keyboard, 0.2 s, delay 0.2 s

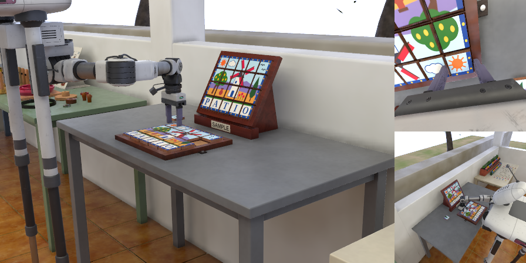R -106 472 1975, -1 100 0, -60 -1 80, 61. Base. Camera 512, -1 25 97, 100 3 0

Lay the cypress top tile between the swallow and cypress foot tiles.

> r6 w33 z4
